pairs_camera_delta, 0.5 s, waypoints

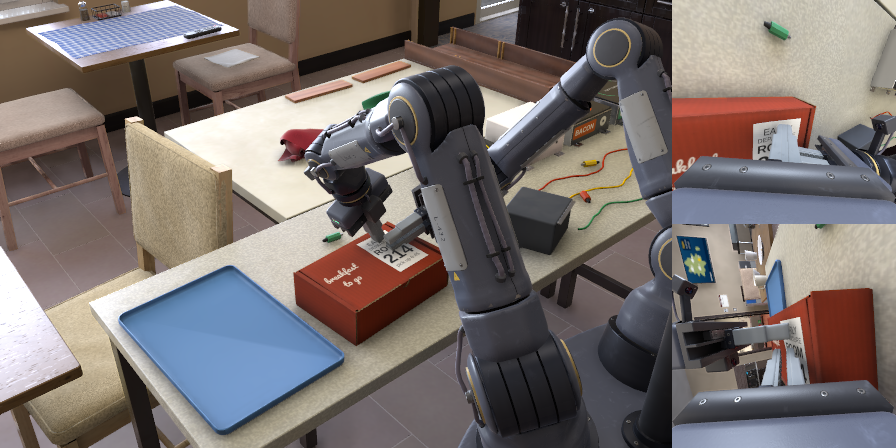R 102 29 1244, -81 54 -21, 30 70 65, 7. L 75 18 1266, 36 59 72, 65 -72 27, 0. Base. Camera 776, -3 -85 -53

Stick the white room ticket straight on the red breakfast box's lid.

R: position x=+31 y=+25 z=-24 rotation rx=-0.3 ry=+0.1 rz=-1.7 grip=+2 | L: position x=-2 y=+4 z=+4 rotation rx=+0.2 ry=-0.7 rz=+0.2 | base forward=+0 left=+0 turn_left=+0.0
